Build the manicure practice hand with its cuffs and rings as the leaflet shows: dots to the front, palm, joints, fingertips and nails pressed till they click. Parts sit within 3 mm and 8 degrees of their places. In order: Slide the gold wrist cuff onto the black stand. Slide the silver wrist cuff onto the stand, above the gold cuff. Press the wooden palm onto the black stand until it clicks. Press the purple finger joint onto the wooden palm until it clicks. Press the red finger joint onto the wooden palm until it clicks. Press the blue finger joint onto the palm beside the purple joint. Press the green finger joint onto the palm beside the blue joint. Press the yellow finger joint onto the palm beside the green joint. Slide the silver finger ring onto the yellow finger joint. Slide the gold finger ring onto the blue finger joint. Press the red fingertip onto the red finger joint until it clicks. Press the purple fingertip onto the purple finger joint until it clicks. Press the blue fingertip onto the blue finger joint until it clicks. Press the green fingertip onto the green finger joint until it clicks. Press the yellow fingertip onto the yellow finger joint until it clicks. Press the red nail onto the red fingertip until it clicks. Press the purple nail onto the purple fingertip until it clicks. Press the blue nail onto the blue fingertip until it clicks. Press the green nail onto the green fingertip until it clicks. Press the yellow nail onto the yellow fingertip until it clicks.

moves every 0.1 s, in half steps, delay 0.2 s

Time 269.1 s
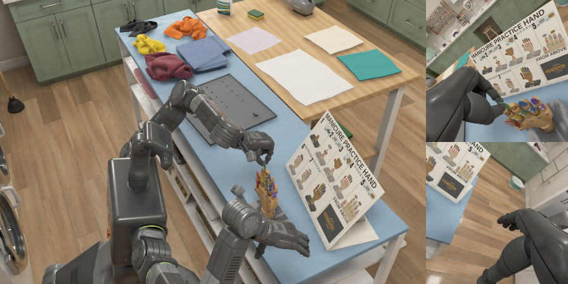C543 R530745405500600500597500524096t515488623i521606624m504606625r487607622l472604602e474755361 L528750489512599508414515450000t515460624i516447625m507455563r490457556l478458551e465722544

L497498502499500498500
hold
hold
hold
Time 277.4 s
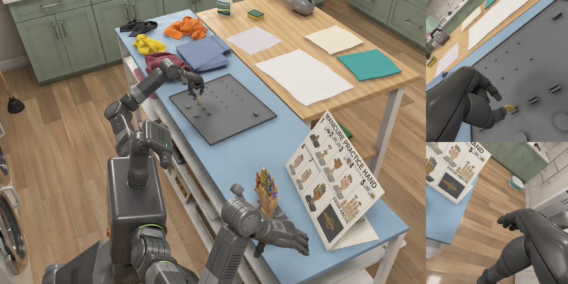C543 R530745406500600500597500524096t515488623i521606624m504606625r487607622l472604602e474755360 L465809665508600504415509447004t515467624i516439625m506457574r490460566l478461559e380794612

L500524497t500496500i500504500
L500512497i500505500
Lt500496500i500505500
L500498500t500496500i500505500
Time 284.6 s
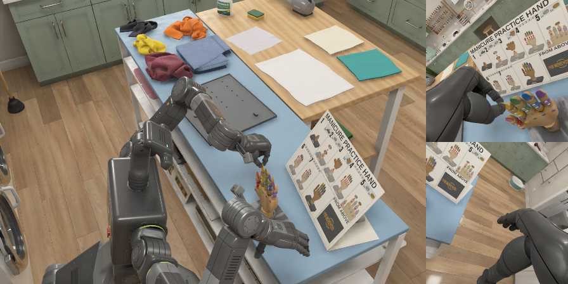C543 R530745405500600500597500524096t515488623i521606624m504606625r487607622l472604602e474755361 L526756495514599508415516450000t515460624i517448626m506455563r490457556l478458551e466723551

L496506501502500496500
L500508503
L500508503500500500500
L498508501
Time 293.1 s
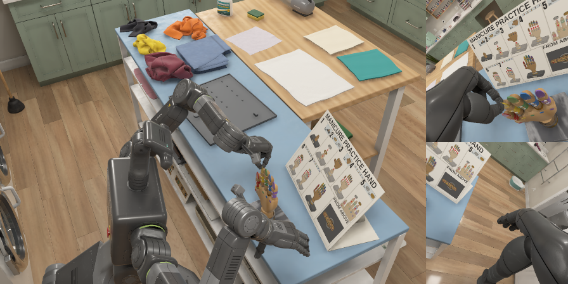C543 R530745405500600500597500524096t515488623i521606624m504606625r487607622l472604602e474755361 L527759495507600505420508441000t513458623i517448625m506456564r490459557l478459552e467724548

Lm500500499r499499499
hold
L497496502
hold
hold
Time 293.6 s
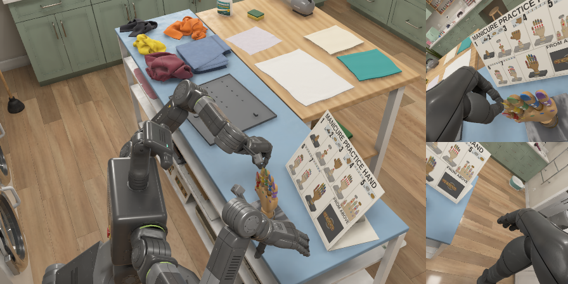C543 R530745405500600500597500524096t515488623i521606624m504606625r487607622l472604602e474755361 L526759495507600505422508438000t513458623i517448625m506455563r490457556l478458551e468724547

hold
hold
Lt510463478r500499499
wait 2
Lt505480491i504519491
Lt499500500i500501500
Lt500501500i500499500
L497496502t500501500i500499500
Lt501501499i500498499
Lt501502499i500498499
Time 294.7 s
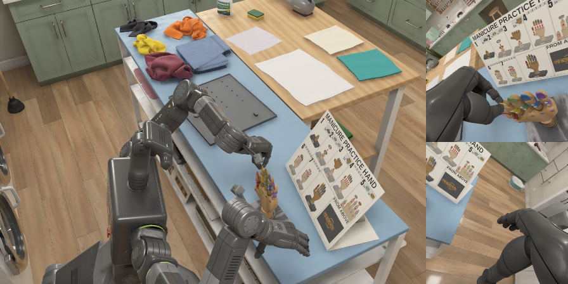C543 R530745405500600500597500524096t515488623i521606624m504606625r487607622l472604602e474755361 L526759495507600505422508438000t513461624i516446625m506455563r490457556l478458551e468724547

Lt501509500i499491500m500501504r500500503l501502502
Lt502511501i499489501r500501504l501503503
Li499492501m500502505r500504505l500502505
Lm500500506r500502505
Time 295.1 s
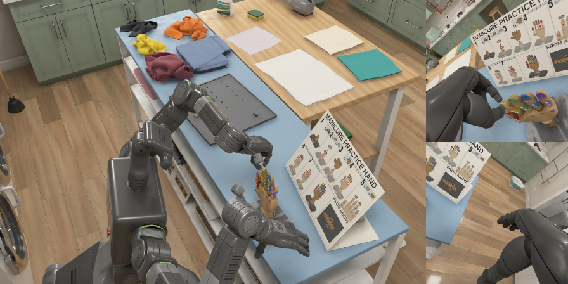C543 R530745405500600500597500524096t515488623i521606624m504606625r487607622l472604602e474755361 L526759495507600505422508438006t514468624i516438625m506456566r490458558l479460553e467724547

Lm500500505r500500504l501500503
Lm500499504r500499503l501500502
L498498501500508500500r500500502l501500502
L501500504500522500500m500500502r500500502
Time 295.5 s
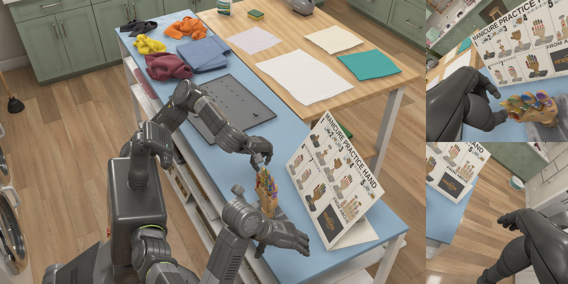C543 R530745405500600500597500524096t515488623i521606624m504606625r487607622l472604602e474755361 L526759495507600505422508438012t515472624i515434626m506457572r490459564l479461557e467724547

L504500505498532501500l500500501
L505502506498534501500r500500501l500500501
L504506505498528501500
L500512503
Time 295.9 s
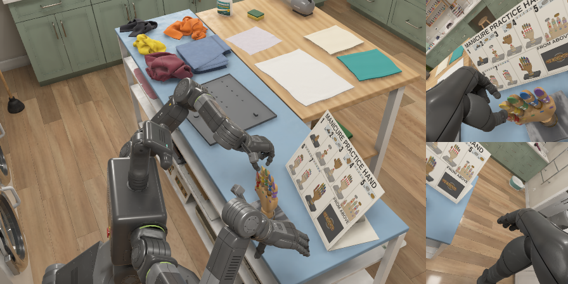C543 R530745406500600500597500524096t515488623i521606624m504606625r487607622l472604602e474755361 L528759496507600504411507454012t515472624i515434626m506457574r490459566l479461559e468726554

L496516501e501502504
L496516501
L497510502
hold
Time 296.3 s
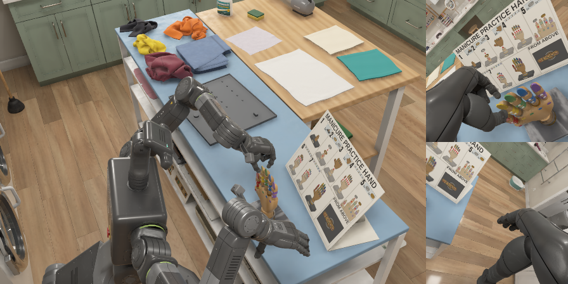C543 R530745405500600500597500524096t515488623i521606624m504606625r487607622l472604602e474755360 L528763496506600503409507460012t515472624i515434626m506457574r490460566l479461560e468727556

hold
Lt500497500i500503500
L497498500t500495500i500505500
Li500505500
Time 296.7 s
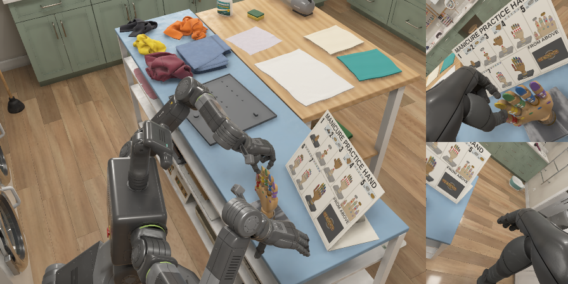C543 R530745405500600500597500524096t515488623i521606624m504606625r487607622l472604602e474755360 L528763496506600503409507460011t515472624i515435626m506457574r490460566l479461560e468728557

Lt500496500i500506500
Lt500496500i501506500
Lt500496500
L497498502t500497499i501505498
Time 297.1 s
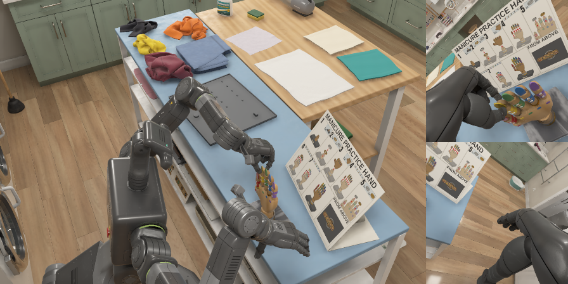C543 R530745405500600500597500524096t515488623i521606624m504606625r487607622l472604602e474755360 L528763496506600503409507460003t515467625i516441626m506457574r490460566l479461560e469728556

Lt500493498i501508497m500500498r500500498l500499498
Lt501489496i502512495m500500497r500500497l501500497
Li502511496m500500497r500500497l501499497
Lt501488496i502512496m500500497r500500497l501499497
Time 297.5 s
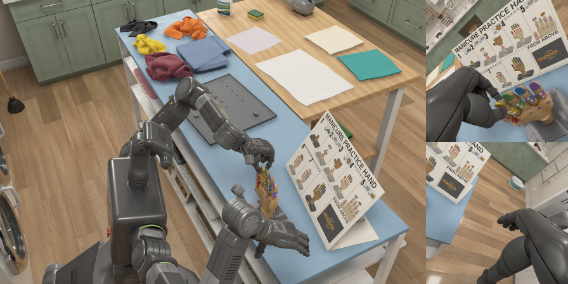C543 R530745405500600500597500524096t515488623i521606624m504606625r487607622l472604602e474755360 L528763496506600503409507460002t515466624i516442625m506457572r490459564l479461558e469728556

Lm500500497r500500497
Lm500500497r500500497l500500498
L497496502500494500500m500500497r500500497l500500498
L497496502500488500500m500500497l500500498
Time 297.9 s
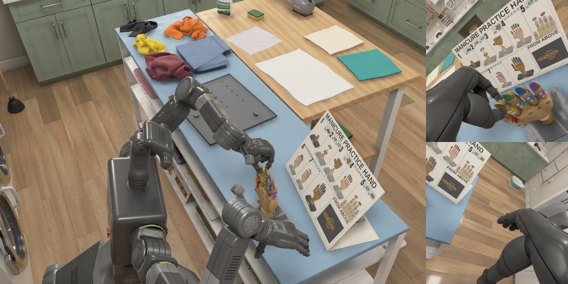C543 R530745405500600500597500524096t515488623i521606624m504606625r487607622l472604602e474755360 L528763496506600503409507460001t515466624i516442626m507456569r490459560l479460555e469728556

L497498500500484500500m500500497r500499497l500499498
L497498500500484500500
L497496502500484500500t502488497m500499498l500499499
L497496502500486500500m500499498r500499499l500499499
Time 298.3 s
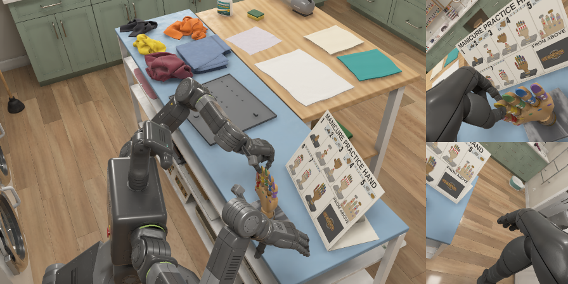C543 R530745405500600500597500524096t515488623i521606624m504606625r487607622l472604602e474755360 L528763496506600503413507451001t514466624i516442626m507456565r490459557l478459552e469727553

L497498502499490498500
hold
hold
Lt504488496i501511496r499499499
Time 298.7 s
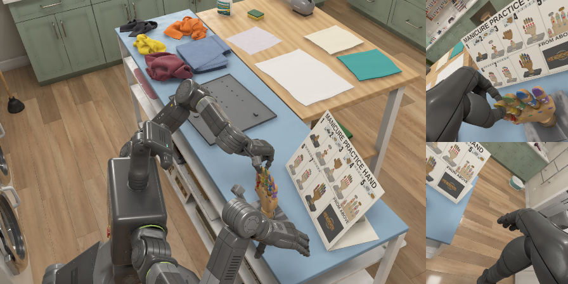C543 R530745405500600500597500524096t515488623i521606624m504606625r487607622l472604602e474755360 L528763496506600503417507445002t514466624i516443626m507455563r490458556l478458551e469727551

hold
L498498501
L498500501
hold
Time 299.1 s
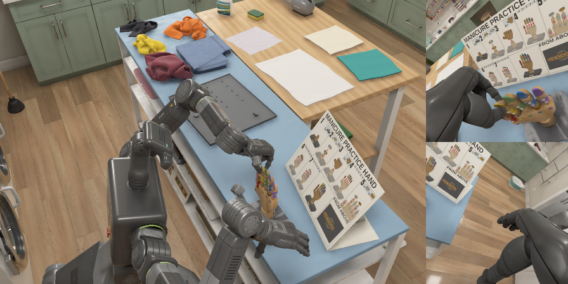C543 R530745405500600500597500524096t515488623i521606624m504606625r487607622l472604602e474755360 L528763496506600503417507445002t515466624i516443625m507455563r490457556l478458551e469727552

hold
Lt503491498i501508498
Lt501497499i500503499
Lt500501500i500499500
Lt500501500
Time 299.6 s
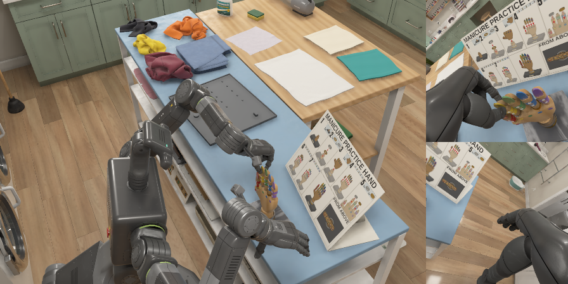C543 R530745405500600500597500524096t515488623i521606624m504606625r487607622l472604602e474755361 L528763496506600503417507445002t515466624i516442626m507455563r490457556l478458551e469727551

Lt500502500i500498500
Lt500502500
Lt500505500i499494500m500500502r500501501l500501501
Lm500501505r500501502l500500503
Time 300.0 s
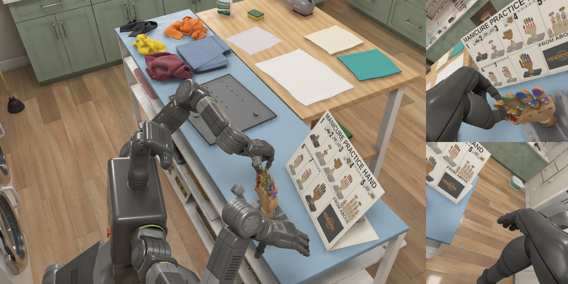C543 R530745405500600500597500524096t515488623i521606624m504606625r487607622l472604602e474755361 L528764496506600503417507445006t514469624i516440626m507455563r490457556l478458551e469727551

Lt501502500m500501504r500502506l500501504
Lm500502505r500501504l501503504
L497494502m500502504l501502505
L497474502m500501504r500500502
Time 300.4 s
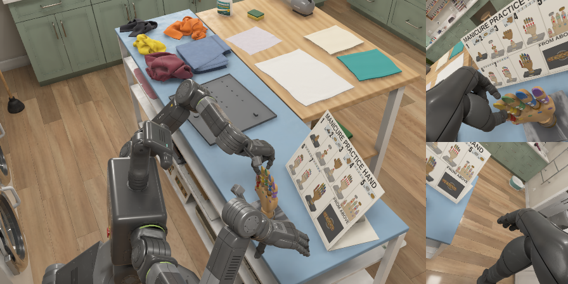C543 R530745405500600500597500524096t515488623i521606624m504606625r487607622l472604602e474755360 L528764496506600503417507445012t515472624i515434626m507457568r490459561l478460555e469727551

L497450502
L493424508r500500502l501500502e479476483
L486410518t500502500i500498500m499499501r500500502e472470486
L471422548t500507500i500493500m499499501r500500502e466474521
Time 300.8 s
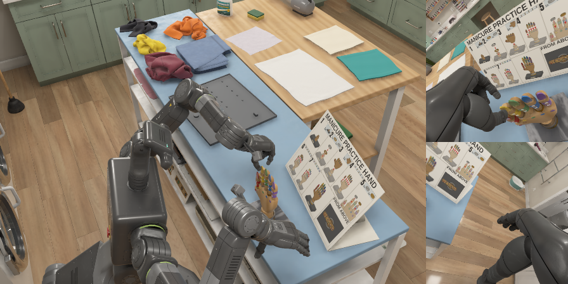C543 R530745405500600500597500524096t515488623i521606624m504606625r487607622l472604602e474755360 L528755496506600503417507445011t515472624i515434626m507458572r490459563l478461559e467724550

L459446577t500508500i500492500m500499501r500500502
L451468596m500499502
L447478599
L447484594501500502500e454504578
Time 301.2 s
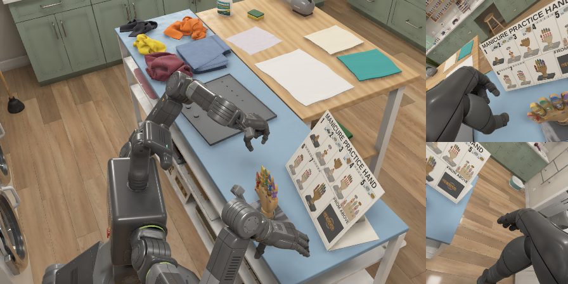C543 R530745405500600500597500524096t515488623i521606624m504606625r487607622l472604602e474755361 L522743507506600503417507445022t515479624i515427626m506457573r490459565l479461560e461720556

L450486586e454506571
L461488568e464508555
L471490550e474506538
L484496525
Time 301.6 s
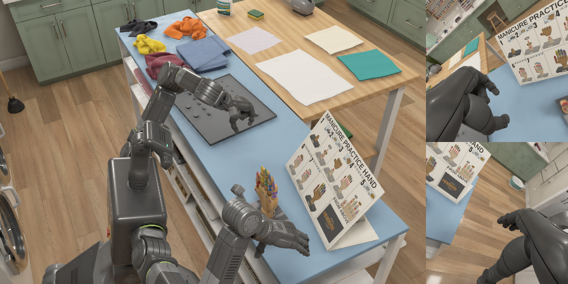C543 R530745405500600500597500524096t515488623i521606624m504606625r487607622l472604602e474755360 L511740528506600503417507445024t515480624i515425626m506457574r490459565l479461560e450722576

L495498509
hold
hold
hold
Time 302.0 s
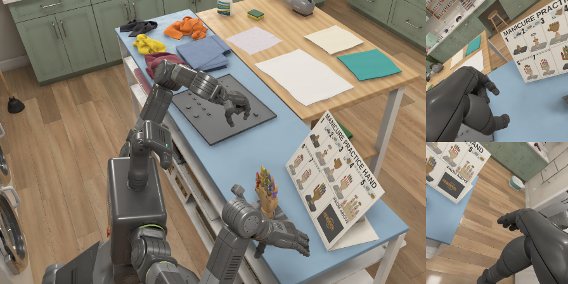C543 R530745405500600500597500524096t515488623i521606624m504606625r487607622l472604602e474755360 L509739531506600504417507445024t515480624i515425626m506457574r490459565l479461560e448722579

hold
hold
hold
hold
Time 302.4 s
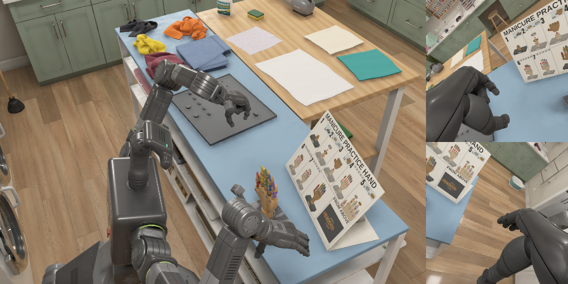C543 R530745405500600500597500524096t515488623i521606624m504606625r487607622l472604602e474755360 L509739531506600504417507445024t515480624i515425626m506457574r490459565l479461560e448722579

hold
hold
hold
hold
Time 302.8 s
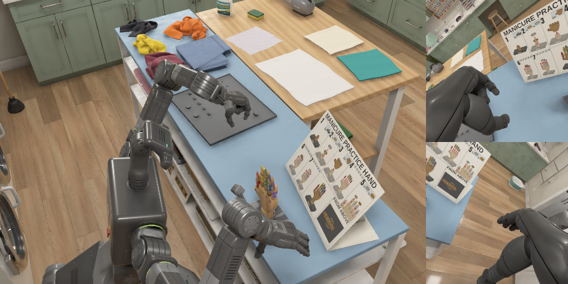C543 R530745405500600500597500524096t515488623i521606624m504606625r487607622l472604602e474755360 L509739531506600504417507445024t515480624i515425626m506457574r490459565l479461560e448722579

hold
hold
hold
hold
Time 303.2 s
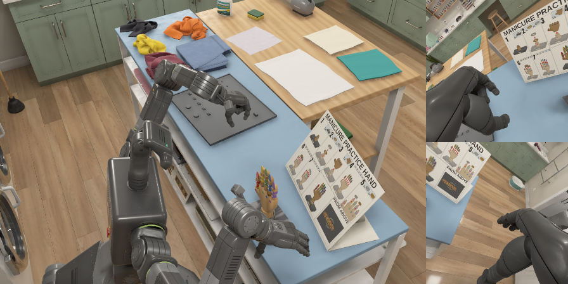C543 R530745405500600500597500524096t515488623i521606624m504606625r487607622l472604602e474755360 L509739531506600504417507445024t515480624i515425626m506457574r490459565l479461560e448722579

done
